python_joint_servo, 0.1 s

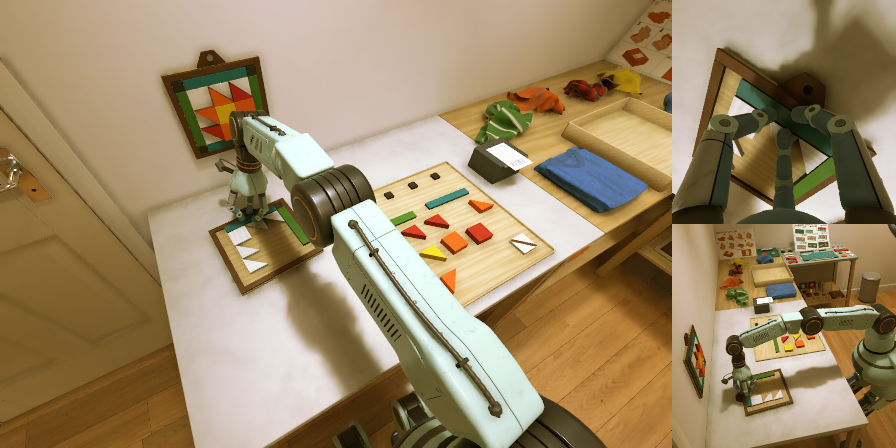R joints -8 64 31 13 78 85, 655 154 36, -7 24 -97, 15 -96 -25, 21, tips 0 -19 146, 16 9 147, -16 9 147. Torso joints 221. Base. Camera 45 177 664, 58 -27 -77, -43 -90 0
arm.servo_j([-0.133, 1.119, 0.541, 0.235, 1.353, 1.486])
arm.gripper.move(0.021)
arm.move_thumb(0.000, -0.019, 0.146)
arm.move_index(0.016, 0.009, 0.147)
arm.move_middle(-0.016, 0.009, 0.147)
torso.move(0.221)
base.move(0.000, 0.000, 0.000)

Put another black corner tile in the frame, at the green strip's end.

arm.servo_j([-0.132, 1.108, 0.540, 0.235, 1.364, 1.487])
arm.gripper.move(0.028)
arm.move_thumb(0.000, -0.022, 0.146)
arm.move_index(0.018, 0.011, 0.147)
arm.move_middle(-0.019, 0.011, 0.147)
